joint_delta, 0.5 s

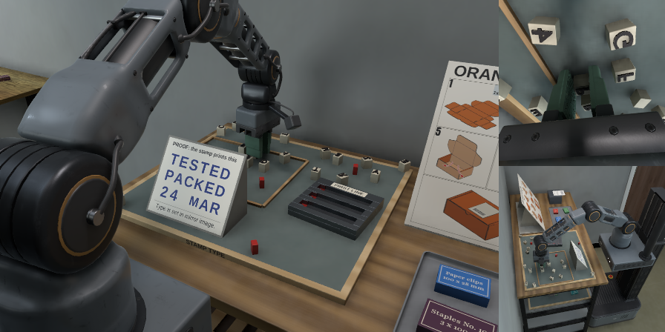R joints -9 56 69 0 56 -76, 628 88 35, -1 0 -100, -100 10 1, 19. Torso joints 513. Base. Camera -141 -353 469, 75 45 -47, 52 -86 0

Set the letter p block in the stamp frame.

R519442538499520481494 B500500500
